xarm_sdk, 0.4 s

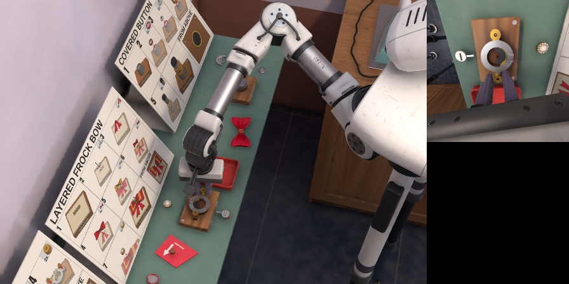R 566 265 52, -1 -1 -100, 86 50 -1, 18. Base. Camera -22 979 1550, 36 -46 -81, -81 -59 -2
arm.set_servo_cartesian([565.8, 265.4, 52.2, -179.5, 0.2, 120.3])
arm.set_gripper_position(140)
base.move(0.0, 0.0, 0.0)

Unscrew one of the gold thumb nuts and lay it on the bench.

arm.set_servo_cartesian([565.3, 265.8, 52.5, -179.5, 0.2, 119.1])
arm.set_gripper_position(0)
base.move(-0.1, 0.0, 0.0)
